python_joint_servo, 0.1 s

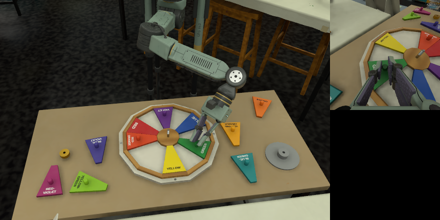R joints 12 105 -98 83 -121 96 104, 888 177 53, 61 -42 -67, -57 -82 0, 15. Torso joints 588. Base. Camera 1513 145 830, -69 -9 -72, -14 99 0
arm.servo_j([0.215, 1.832, -1.716, 1.445, -2.109, 1.670, 1.810])
arm.gripper.move(0.015)
torso.move(0.588)
base.move(0.000, 0.000, 0.000)

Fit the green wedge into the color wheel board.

arm.gripper.move(0.025)
